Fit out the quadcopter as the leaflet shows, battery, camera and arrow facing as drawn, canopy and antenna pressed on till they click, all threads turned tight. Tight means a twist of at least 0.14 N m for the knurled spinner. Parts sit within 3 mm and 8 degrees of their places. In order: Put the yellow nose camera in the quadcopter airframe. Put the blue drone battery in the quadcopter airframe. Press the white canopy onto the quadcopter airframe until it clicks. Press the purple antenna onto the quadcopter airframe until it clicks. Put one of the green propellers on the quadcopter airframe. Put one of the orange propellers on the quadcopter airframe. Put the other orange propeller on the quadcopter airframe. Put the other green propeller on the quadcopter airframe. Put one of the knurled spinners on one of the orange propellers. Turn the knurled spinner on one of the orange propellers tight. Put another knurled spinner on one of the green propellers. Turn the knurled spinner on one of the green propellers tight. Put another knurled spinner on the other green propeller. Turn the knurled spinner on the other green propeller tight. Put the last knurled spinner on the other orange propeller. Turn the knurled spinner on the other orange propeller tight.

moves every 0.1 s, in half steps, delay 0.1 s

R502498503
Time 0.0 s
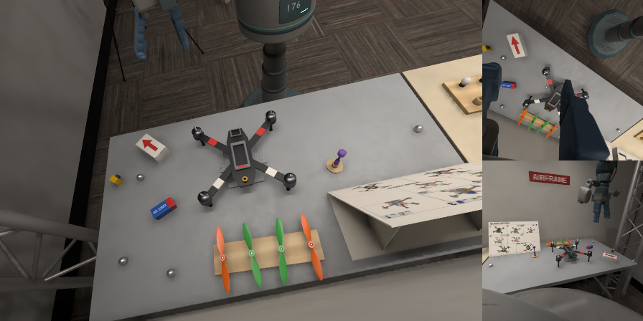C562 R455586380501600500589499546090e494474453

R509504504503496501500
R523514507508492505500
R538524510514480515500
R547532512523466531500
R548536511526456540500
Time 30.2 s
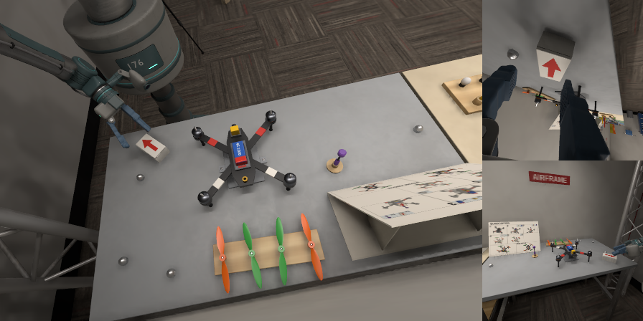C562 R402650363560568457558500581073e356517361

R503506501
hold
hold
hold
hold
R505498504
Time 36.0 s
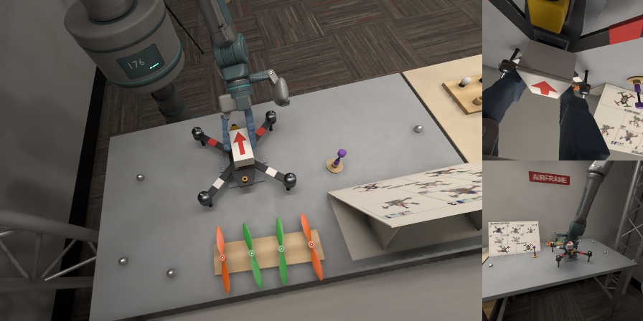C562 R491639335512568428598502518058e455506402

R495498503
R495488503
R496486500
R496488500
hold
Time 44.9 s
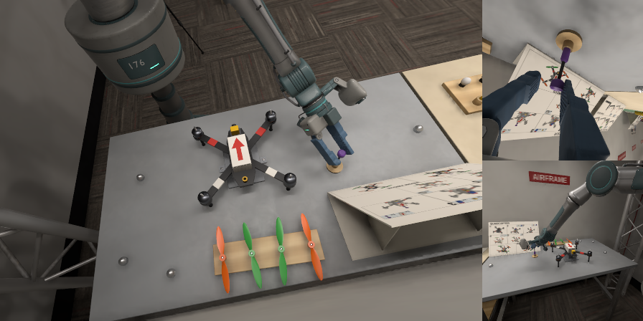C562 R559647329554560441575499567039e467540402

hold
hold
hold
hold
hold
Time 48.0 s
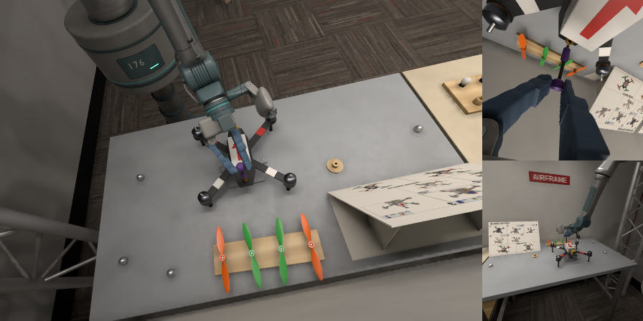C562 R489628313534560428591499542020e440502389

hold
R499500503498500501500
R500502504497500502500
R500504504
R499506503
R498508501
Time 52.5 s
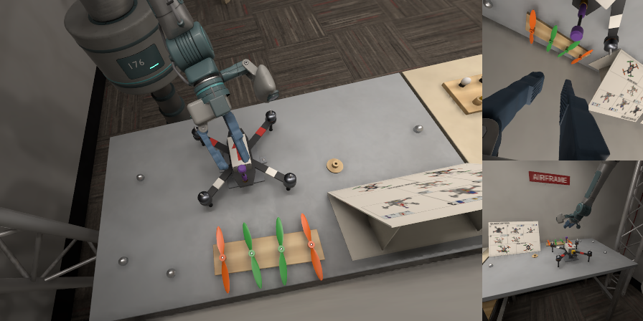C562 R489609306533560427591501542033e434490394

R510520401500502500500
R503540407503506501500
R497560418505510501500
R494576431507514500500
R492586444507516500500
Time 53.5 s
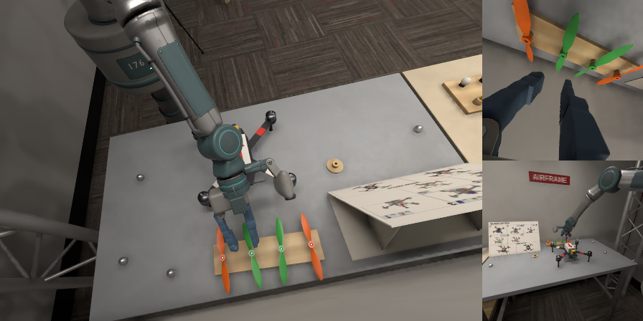C562 R491644269519568429597500526033e438532373

R502546485
R501528490
R498516497
R497504499
hold
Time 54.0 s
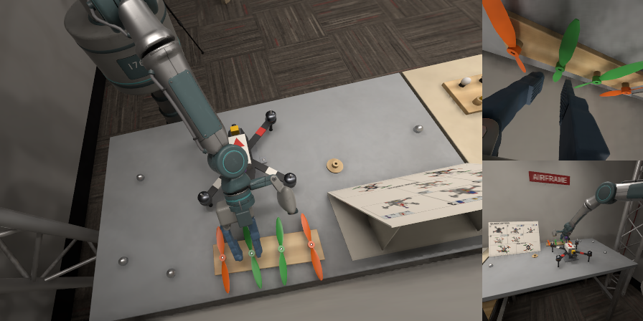C562 R492654265518568429597500525033e438547371

hold
hold
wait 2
R495498508
hold
hold
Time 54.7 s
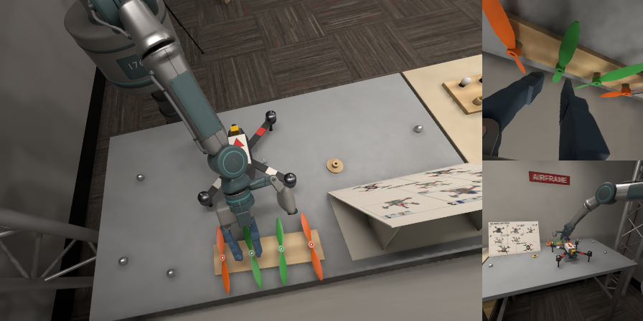C562 R492654265518568429597500525033e438548371

R496496505
hold
R496498505
R497506502502502499500
R496514498
R497518495500502500500
R498518497
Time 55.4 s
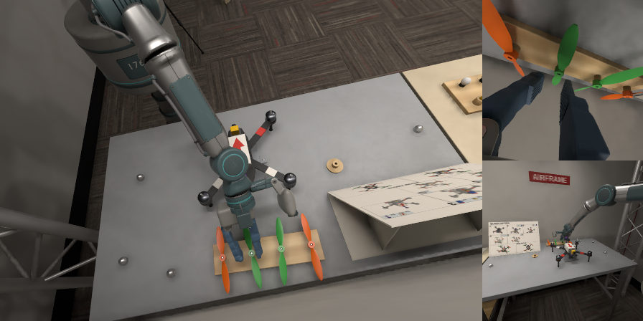C562 R492656264518569429597500524033e438550371

R499516498
R496512498
R492504498
R491498501
R492496502
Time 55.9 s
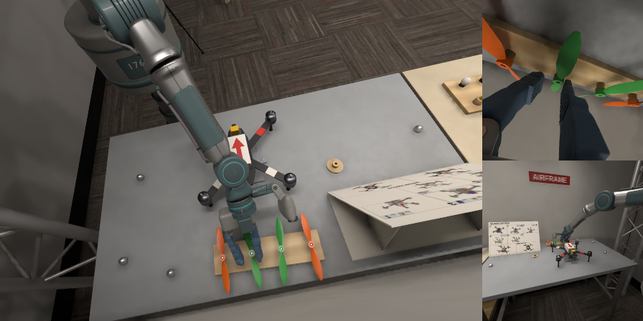C562 R492660262517569429597500523033e438557371

hold
hold
R496496505500500500467
hold
hold
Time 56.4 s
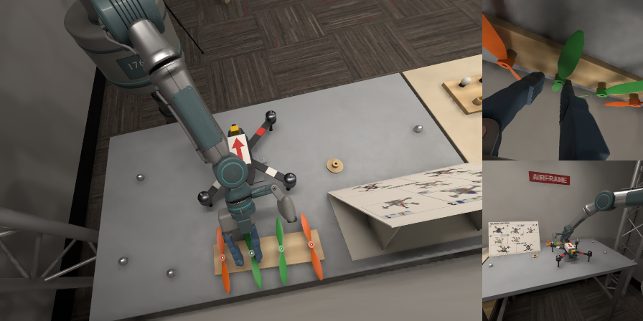C562 R492660262517569429597500524025e438557370

hold
hold
hold
R495484508
R495470508
R495454508
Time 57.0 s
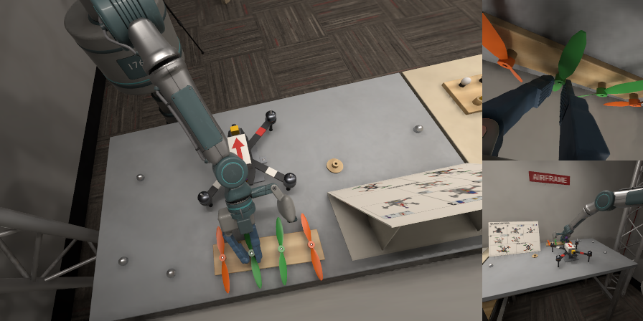C562 R492660262517569429597500524016e438556370

R493442509501500502500
R487424524504500502500
R479410543508500505500
R471410560509498507500
R464422575511498507500
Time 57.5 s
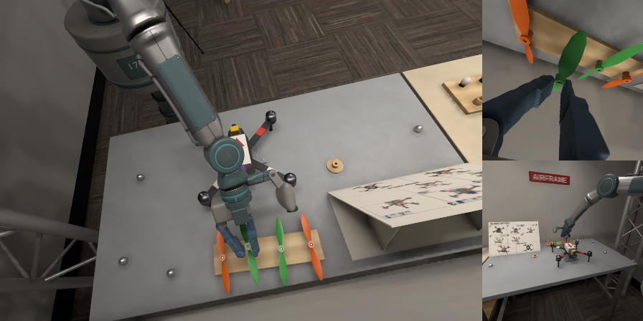C562 R490642266516570431597501524016e437535372

R458436586511504507500
R457446591509514507500
R454458595502524503500
R452466594497532499500
R452472594490534495500
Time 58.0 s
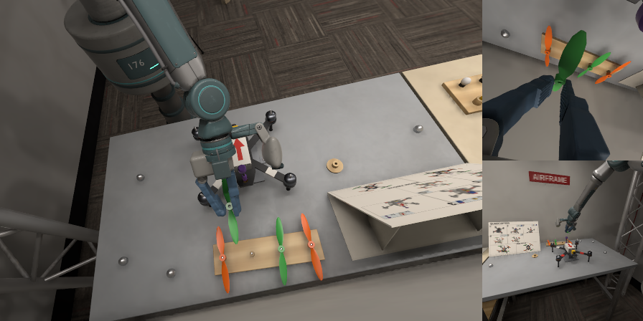C562 R480626288508575434599504516016e436506382

R451478597486534492500
R449484598482530490500
R449488598480524486500
R450492600480518479500
R452494599482514478500
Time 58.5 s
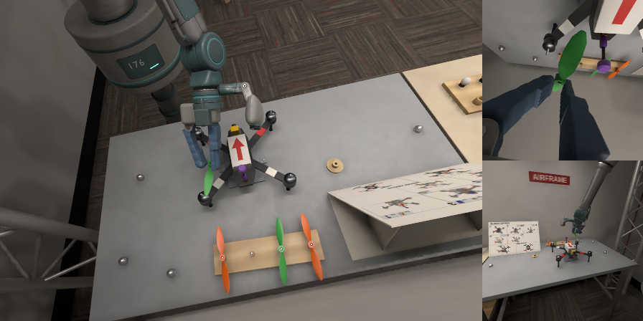C562 R467620313496565424599494490016e439493395

R452500599490506487500
R450506600502500499500
R450514600510494508500
R451524597513492513500
R457540584513492518500
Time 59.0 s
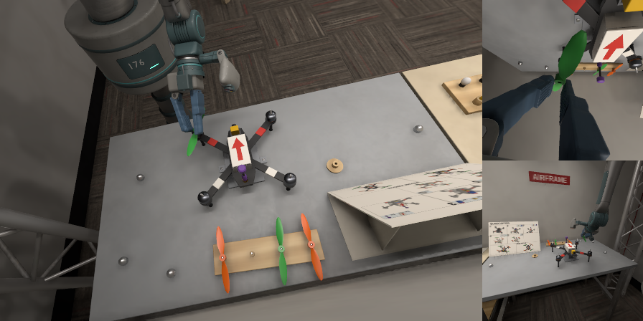C562 R455620340498561421598486487016e441487404

R466552565513494518500
R477556539510496513500
R488550519507498508500
R495536508
R496520505
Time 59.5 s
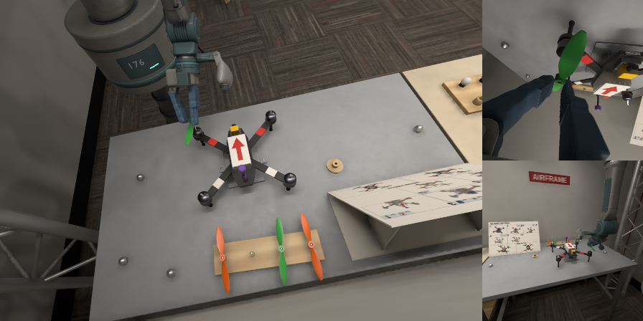C562 R447633354494568427600499492016e448494404

R497506502
hold
hold
R498498501
hold
R499498498
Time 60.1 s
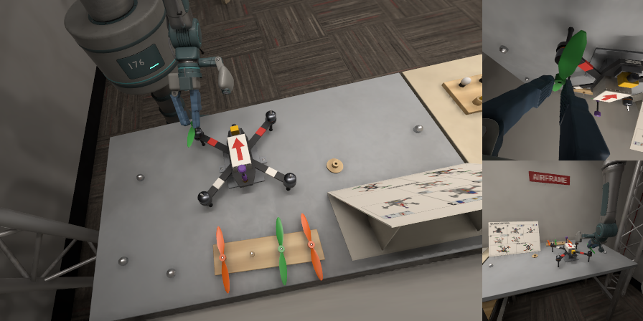C562 R447636355494568427600500492016e449497403

R499498498
hold
R498498501
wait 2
R495498499
R493500497
R495504499
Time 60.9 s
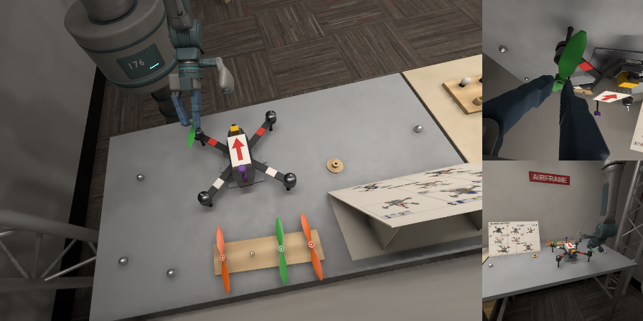C562 R447636354494568427600500492016e449497403

R497506502
R497510502
R498512501
R498514501
R498512501
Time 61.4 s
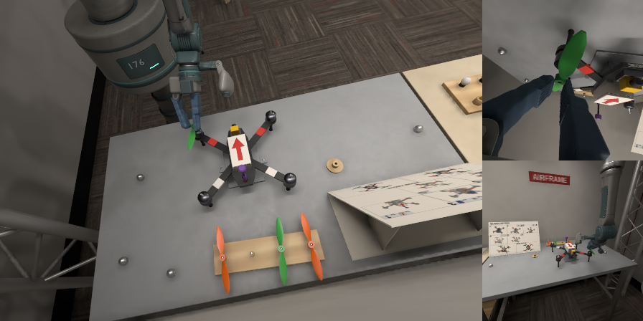C562 R447639354494568427600500492016e451500402

R497512502
R497510502
R497506499
hold
hold
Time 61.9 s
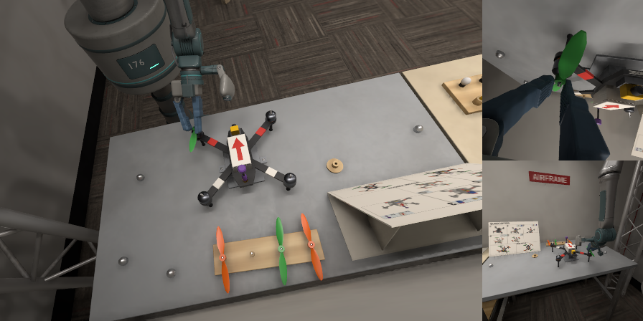C562 R447642354494568427600500492016e452503401

R500500500500500500513
R503500501
R503500501
hold
hold
